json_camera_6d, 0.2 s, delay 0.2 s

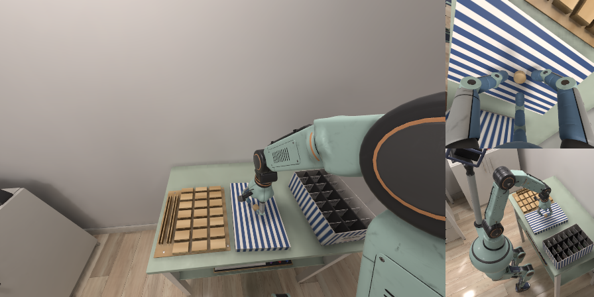R 139 229 611, 0 77 64, -2 -64 77, 46, tips 0 -31 146, 27 15 147, -26 15 146. Base. Camera 622, 0 -77 -64
{"arm": {"position": [0.139, 0.229, 0.611], "rotation": [-1.000, 0.016, -0.019, -0.025, -0.640, 0.768], "gripper": 0.046, "thumb": [0.000, -0.031, 0.146], "index": [0.027, 0.015, 0.147], "middle": [-0.026, 0.015, 0.146]}, "base": [0.000, 0.000, 0.000]}

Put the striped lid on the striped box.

{"arm": {"position": [0.141, 0.245, 0.626], "rotation": [-0.999, 0.021, -0.026, -0.034, -0.640, 0.768], "gripper": 0.046, "thumb": [0.000, -0.031, 0.146], "index": [0.027, 0.015, 0.147], "middle": [-0.027, 0.016, 0.146]}, "base": [0.000, 0.000, 0.000]}
